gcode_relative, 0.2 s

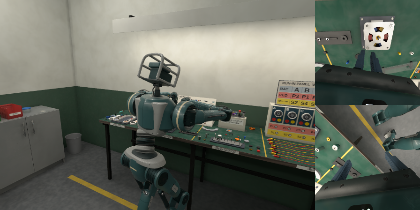R 319 -41 127, 2 0 -100, -97 26 -2, 100. L 470 182 126, 2 -1 -100, 0 100 -1, 17. Base. Camera -785 -731 611, 72 65 -23, 67 -74 2

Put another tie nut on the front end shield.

T2 G91 G1 X1.7 Y-14.1 Z0.1 A0.0 B0.0 C7.9 S17.5
